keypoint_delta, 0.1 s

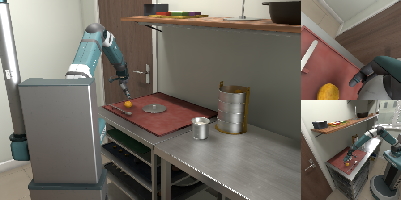R -147 554 1730, 34 94 -8, -23 16 96, 36, tips 15 12 125, 15 82 126, 6 44 74. Base. Camera 636, -1 32 95, 100 2 0

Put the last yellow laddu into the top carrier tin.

R500503499500500496498502505t500500500i500500500m500500500
